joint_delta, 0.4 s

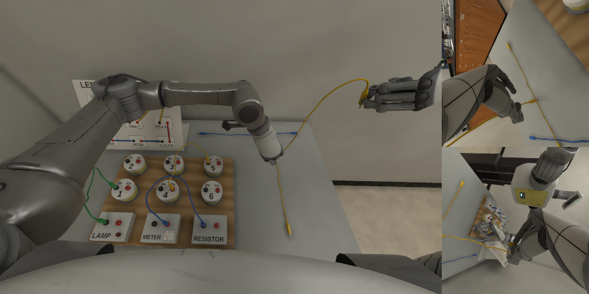R joints 84 107 -98 109 -10 75 8, 456 -326 377, 49 69 -53, -82 58 0, 0, tips 18 40 122, 19 61 123, 7 47 72, -11 45 64. L joints 75 25 -73 98 -94 56 90, 469 -165 142, 53 -41 -75, 84 39 39, 12, tips 16 -31 122, 18 -71 124, 6 -47 80, -11 -43 71. Torso joints 776. Base. Camera 128 0 615, 59 2 -81, 4 -100 0

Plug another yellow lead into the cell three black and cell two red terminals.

R500499501502500497501500t499504499i500497499m500500500r500500500 L499503501501501500497500t500500500i500500500m500500500r500500500 B500500500
